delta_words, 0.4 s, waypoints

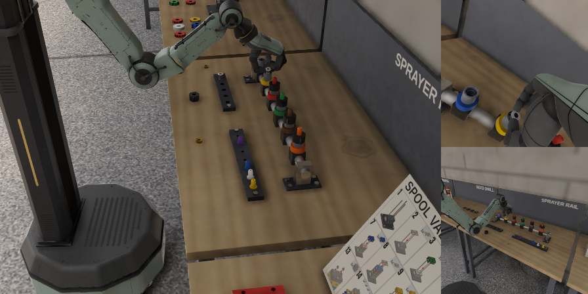R 159 773 1530, 5 100 4, 99 -5 11, 6, tips 22 37 129, 24 71 130, 8 53 76, -13 51 68. Base. Camera 1685, 0 58 82, 100 1 0

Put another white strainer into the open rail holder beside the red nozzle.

R right 0 tipaway 0 open 1t500499500i500501500m500500500r500500500 B500500500
